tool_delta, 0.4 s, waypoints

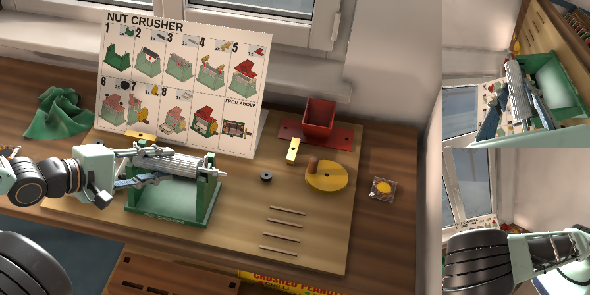R -120 793 766, 79 36 49, -12 89 -45, 38. Base. Camera 948, 0 70 72, 100 0 0

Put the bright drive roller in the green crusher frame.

R492522509501499500490 B500500500
